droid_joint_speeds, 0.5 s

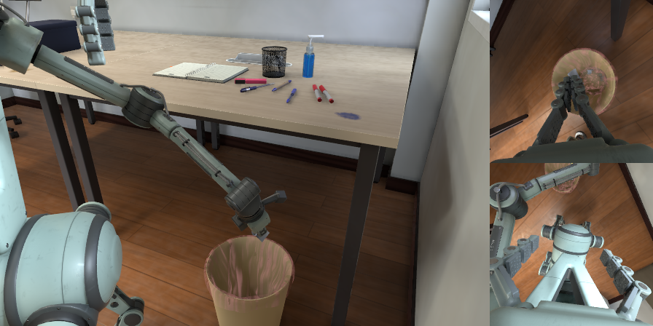R joints 131 17 -92 113 -50 85 -87, 331 42 948, 0 0 -100, 0 -100 0, 116. L joints 55 9 -89 59 30 -85 83, 631 122 455, 29 48 -83, 42 -84 -34, 1. Torso joints 228. Camera 441 -592 1062, 18 86 -47, 98 -21 -1

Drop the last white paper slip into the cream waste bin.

[0.00, 0.00, 0.00, 0.00, 0.00, 0.00, 0.00, 0.00, -0.22, -0.05, -0.12, -0.31, -0.12, 0.33, 0.10, 1.00, 0.000]
